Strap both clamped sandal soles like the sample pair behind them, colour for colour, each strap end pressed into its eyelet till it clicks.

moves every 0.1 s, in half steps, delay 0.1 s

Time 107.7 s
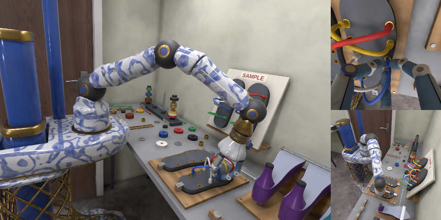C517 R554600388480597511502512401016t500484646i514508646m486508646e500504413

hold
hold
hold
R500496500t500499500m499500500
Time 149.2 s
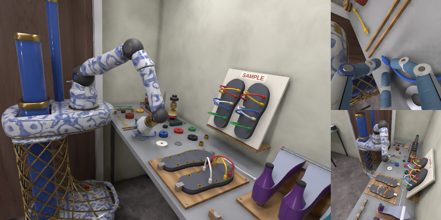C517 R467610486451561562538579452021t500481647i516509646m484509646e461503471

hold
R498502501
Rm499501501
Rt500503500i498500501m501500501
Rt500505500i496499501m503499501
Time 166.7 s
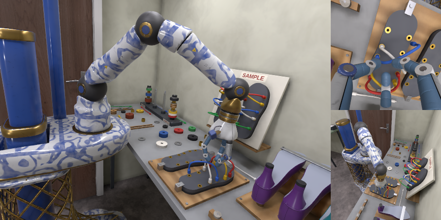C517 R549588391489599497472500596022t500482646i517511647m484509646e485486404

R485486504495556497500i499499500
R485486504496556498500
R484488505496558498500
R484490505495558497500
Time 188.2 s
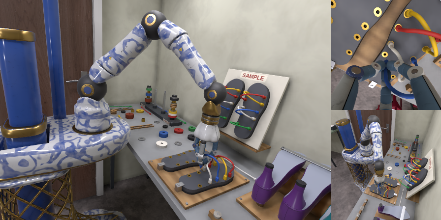C517 R540595399496600501557503418003t500491647i508506647m491505647e487482429

R499520498
R495514497
R497512497
R499510498
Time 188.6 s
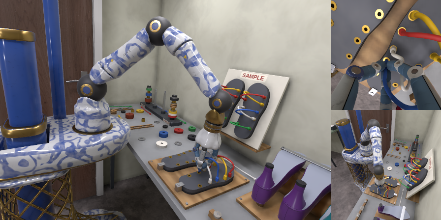C517 R540599399491599507556511418003t500491647i508506647m491505647e491486426

R500512500
R498514501
R497518500
R497522500
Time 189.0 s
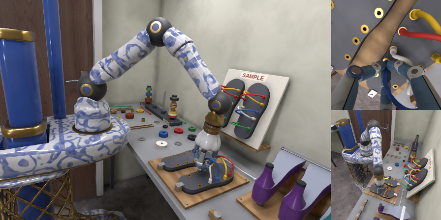C517 R540601399491599507556511418003t500491647i508506647m491505647e492486426

R498526501
R498524501
hold
hold
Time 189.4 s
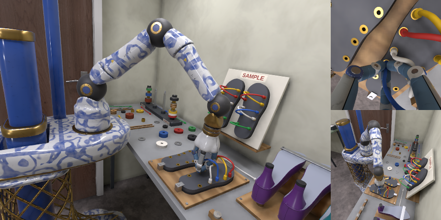C517 R539602399491599507557511418003t500491647i508505647m491505647e492487426

R500508500
R500494500500500500500t500503498i495496497m504498497
R502468499t500496499i502501499m497501499
R502440499502498499500t500492500i507504500m493504500
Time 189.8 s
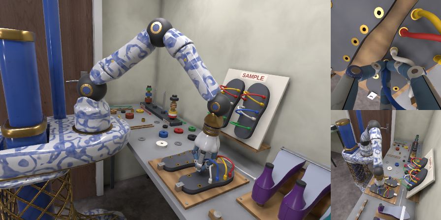C517 R539602399491599507557511418004t500490647i508505647m491505647e492487426

R502418496509484495500t500492500i508504500m492504501
R502416496518468493500i508504500m494504500
R505428493522456489500t500498500i504502500m497502500
R509440492525450487500i501501500m499500500
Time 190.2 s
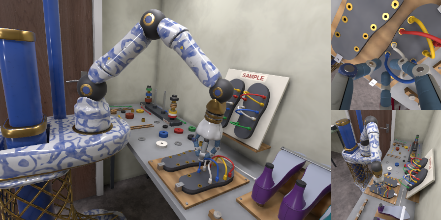C517 R540588398493599512566514426020t500482647i515509647m484509647e485480424

R511452491527450486500
R514460491527452483500m501499500
R515468490528452480500m501500500
R515472490526452478500
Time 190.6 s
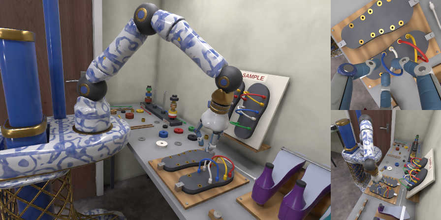C517 R542577397497596529589516456022t500481647i516510646m483509647e482479415

R517476489524452475500
R518480488524454473500
R518484488526456471500
R521488488524456470500
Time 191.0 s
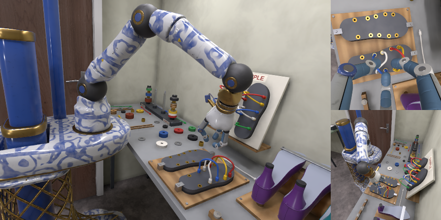C517 R546571396500590545600504491021t500481647i516510646m484509647e482482406

R524494491522458467500
R527500496522460467500
R538516508519466469500
R549534525517474473500
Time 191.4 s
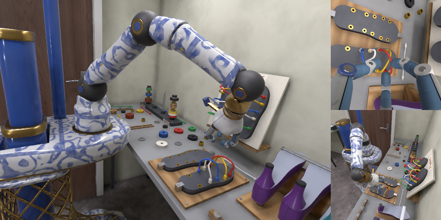C517 R551569394504580559596480521021t500481647i516510646m484509647e484489396

R555550545510486484500
R558560561
R555564571
R551566572
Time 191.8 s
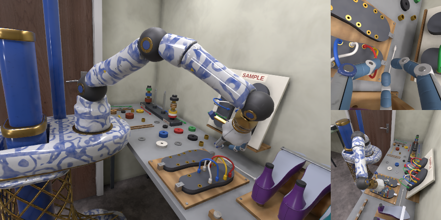C517 R562578402505575566589467530021t500481647i516510646m484509647e491500394

R551566572
R551566572
R549562569
R542556561
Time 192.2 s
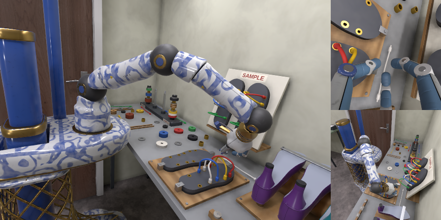C517 R573592417505575566589467530021t500481647i516510646m484509647e500510399

R535548552
R527538543
R515520524
hold
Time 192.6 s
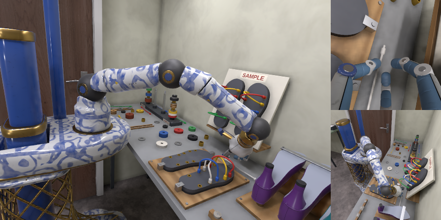C517 R580602428505575566589467530021t500481647i516510646m484509647e506520404

hold
hold
R501510507
R500522516
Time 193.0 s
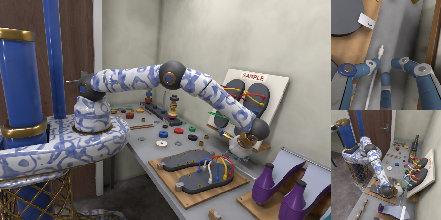C517 R581603429506575566589467530021t500481647i516510646m484509647e506521405

R502532522
R502534522
R501530517
R500522513498498501500
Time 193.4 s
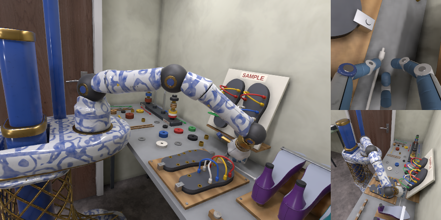C517 R581609433506575566589467530021t500481647i516510646m484509647e507524406

R499514506
R501504502499500498500
R500504500
Rt500498501
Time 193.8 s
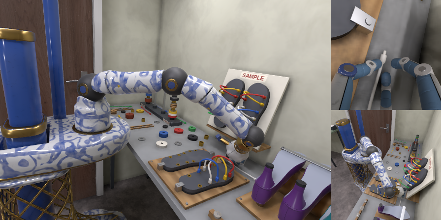C517 R581612435505575565589467531020t500483646i516510646m484510647e508526407

Rt500501501i498498500m502498500
Rt500503501i496497500m504497500
Rt500503501
Rt500504501i496498500m504497500
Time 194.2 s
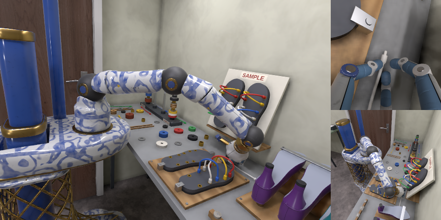C517 R581612435505576565589467531014t500486646i514508647m487508647e508525407

Rt500504500i496498500m504497500
Rt500505500i496498500m505497500
Rt500505500i495497500m505497500
Rt500505500i495497500m505497499
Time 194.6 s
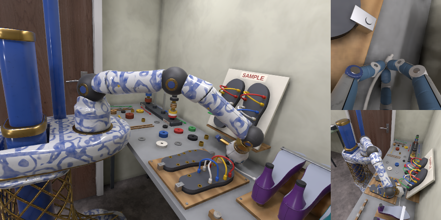C517 R581612435505576565589467531005t500490647i510506647m490506647e508525407

Rt500506500i495497500m502498499
Rt500507499i499500500
Rt500509496i491495495m511493494
Rt500509495i490494494m512491494
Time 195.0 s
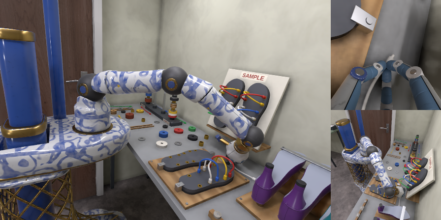C517 R581612435506575565589467531003t500493649i508505648m490508648e508525407

hold
hold
R500504500i491494495
Rt500510495m512492493
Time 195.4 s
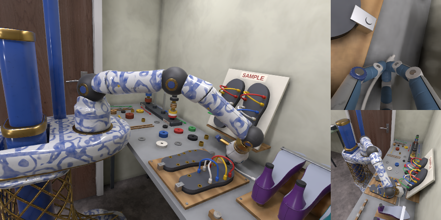C517 R581612435505575565589467531000t500493648i505504647m491506648e508525407

R500504500t500511494i489493494m513491492
Ri489492493m515490491
R499500498t500512493i488492492m516490490
R491480489t500513493i487491491m517489490
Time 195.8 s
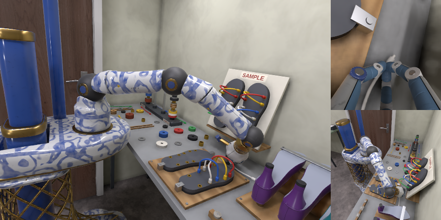C517 R581612435506575565589467531000t500494648i504504647m492506648e508526407

R479454478t500514492i486491490m518488488
R461436462t500515492i485490490m519488488
R444434453t500516491i484490489m520488487
R431434456i483489488m521487486
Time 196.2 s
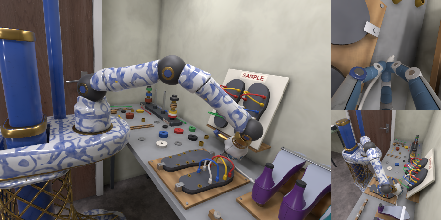C517 R576603429506576565589467530000t500493648i504504646m492506648e505517405

R422434468t500517490i484489487m522486485
R418438497t500518489i483488486m523486484
R414444521498498501500t500519489i482488486m523485483
R417452544490496503500t500520488i481487485m524485482
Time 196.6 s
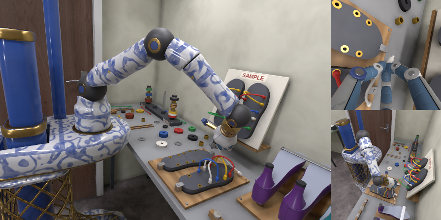C517 R559590425506576565589466530000t500493648i502503646m492506648e494497401

R425460554480494504500t500521487i481487484m525484481
R435468556467490504500i480486483m526484480
R442474552457486504500t500522486i479486482m527483479
R450480543453486502500t500523485i478485481m528483478
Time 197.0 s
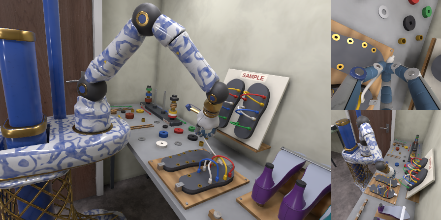C517 R544583435503586551588474540000t500493648i502503646m492506648e482480411

R454484532452486501500i477485480m529482477
R458488521452486501500t500524484i477484479m530482476
R459490513450486499500t500525483i476484478m531481474
R461492503451486496500t500526482i475484477m531481473
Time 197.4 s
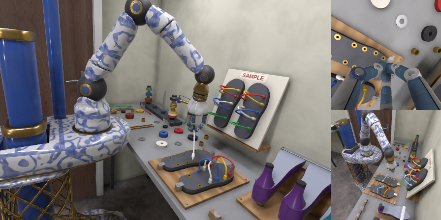C517 R535580440499598519583490554000t500493648i502503645m492506648e472470427

R463496496452488495500t500527482i474483476m532481472
R466500489451488494500t500527481i474483475m533480471
R468506483451488494500t500528480i473482474m534480470
R471510474450486492500i472482473m534479469
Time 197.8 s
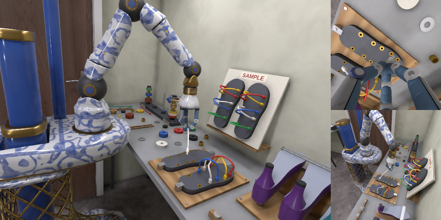C517 R527580438503599485578507562000t500494648i502503645m492506648e464466438

R478518469451488491500t500529479i472481472m535479468
R482534466454492491500t500530478i471481470m536478466
R488548466460498492500t500531477i470481469m536478465
R493554475475500495500i470480468m537478463
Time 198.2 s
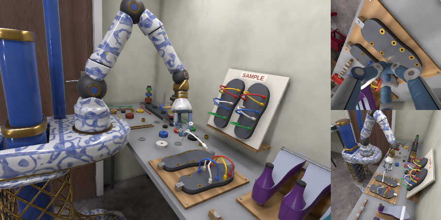C517 R523585430510589455575523562000t500494648i501503645m492506648e463467447

R496552485t500532475i469480467
R498534494i469480466m538477461
Rt500533474i468479465m539477460
R500500500t500531477i470481469m537478465
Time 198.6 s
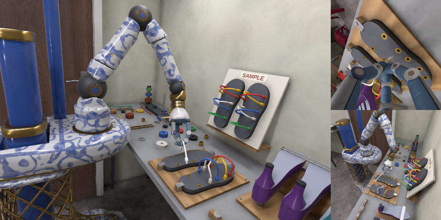C517 R522593428511585448575527560000t500494648i501503645m492506648e470472454

Rt500526483i476484478m531481474
Rt500520488i482487486m525485482
Ri482487485
hold
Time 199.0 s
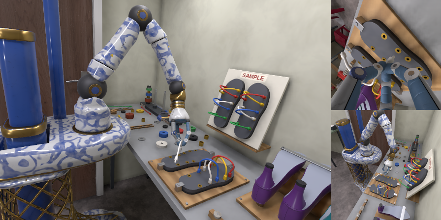C517 R522593427512585448575527560000t500493648i502503645m492506648e470472454

Rm525485481
hold
hold
hold
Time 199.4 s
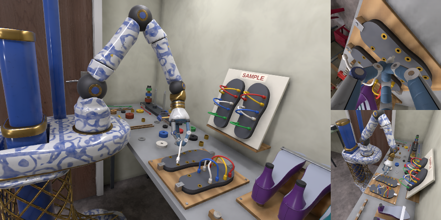C517 R522593427512585448575527560000t500493648i502503645m492506648e470472454

hold
hold
hold
hold
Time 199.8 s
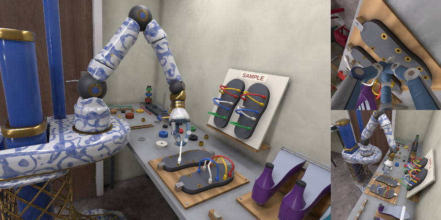C517 R522593427512585448575527560000t500493648i502503645m492506648e470472454

hold
hold
hold
hold
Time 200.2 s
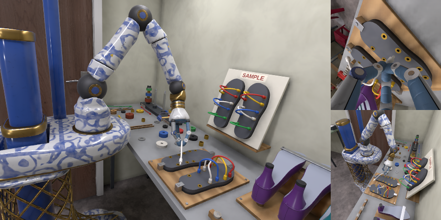C517 R522593427512585448575527560000t500493648i502503645m492506648e470472454

hold
hold
hold
hold
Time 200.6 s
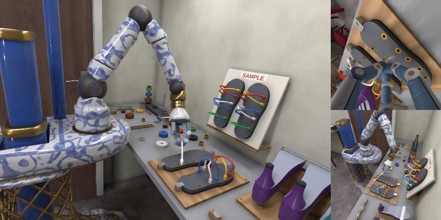C517 R522593427512585448575527560000t500493648i502503645m492506648e470472454

hold
hold
hold
hold
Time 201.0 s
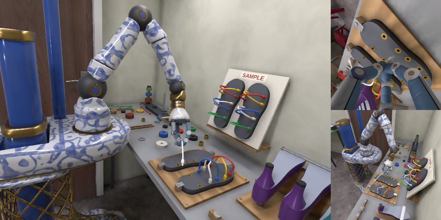C517 R522593427512585448575527560000t500493648i502503645m492506648e470472454

hold
hold
hold
hold
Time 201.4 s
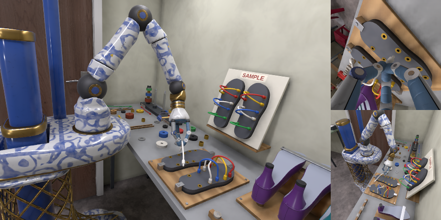C517 R522593427512585448575527560000t500493648i502503645m492506648e470472454

hold
hold
hold
hold
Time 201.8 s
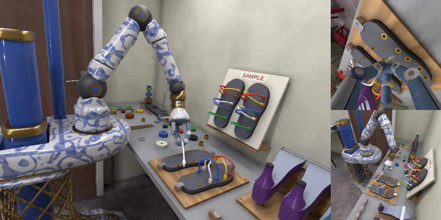C517 R522593427512585448575527560000t500493648i502503645m492506648e470472454

hold
hold
hold
hold
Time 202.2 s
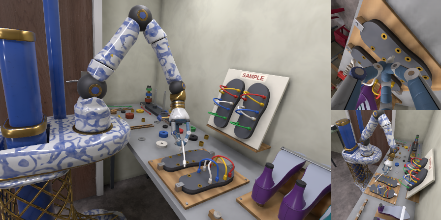C517 R522593427512585448575527560000t500493648i502503645m492506648e470472454

hold
hold
hold
hold
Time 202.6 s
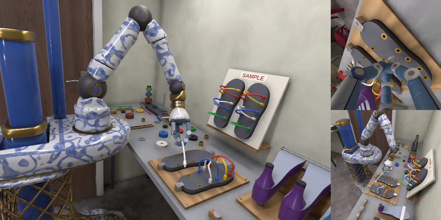C517 R522593427512585448575527560000t500493648i502503645m492506648e470472454

hold
hold
hold
hold
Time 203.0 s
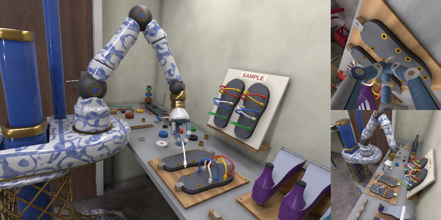C517 R522593427512585448575527560000t500493648i502503645m492506648e470472454

hold
R497512505497500500500
R494522508496500498500
R497522505496500498500
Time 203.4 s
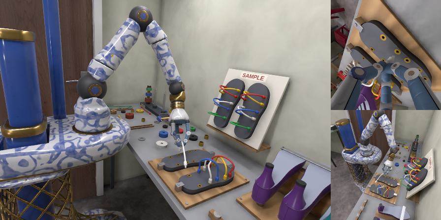C517 R522595428512584447575527560000t500493648i502503645m492506648e470473455

R500516500
R503512497
R502512499
R500514500
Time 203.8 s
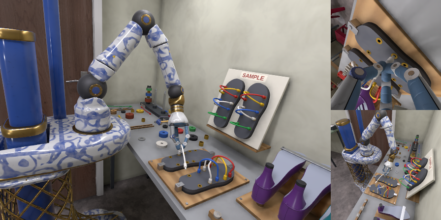C517 R522598428512583446575527560000t500493648i502503645m492506648e473476458

R498516501503500500500
R500514503511500501500t500524484i478485480m529483476
R498508504521500504500t500527481i474483475m533481471
R498506504526500507500t500530478i471481471m536479466
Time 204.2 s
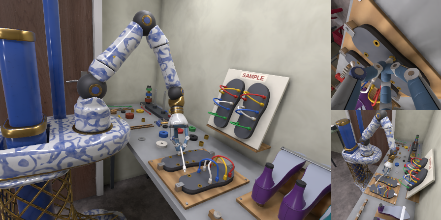C517 R522600428512586450575525561000t500493648i501503645m492505648e474476458

R501508504528500508500t500533475i469480466m539477461
R501508504528500508500t500536471i466478461m541476455
R501508504526498507500t500537469i465478458m542475452
R501508502519498505500
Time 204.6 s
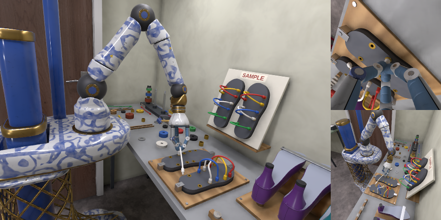C517 R521600430508594466574517564000t500494647i500503644m492505648e473473447

hold
hold
Rm542476453
hold
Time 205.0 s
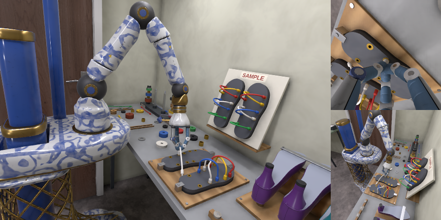C517 R521600430507596471574514566000t500494647i500503644m492505648e473472443

hold
hold
hold
hold
R500510497511500504500t500534472i468479463m540477457
